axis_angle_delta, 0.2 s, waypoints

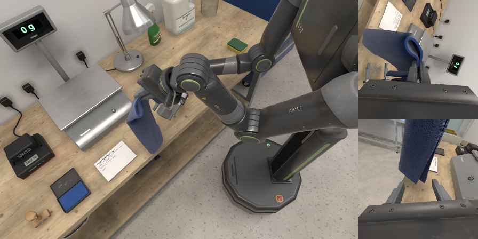R 583 -9 996, 54 74 -39, 84 -48 25, 64. L 604 99 1256, 75 -20 -64, 61 -17 77, 5. Camera 444 473 1743, 8 -51 -85, -100 -2 -8

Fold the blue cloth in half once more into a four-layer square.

right position: 2.5 2.7 -2.0; rotation: -0.33 0.76 -0.56 0.7; gripper: 6.4
left position: 0.1 0.0 0.0; rotation: -0.78 0.17 0.60 0.2; gripper: 0.0
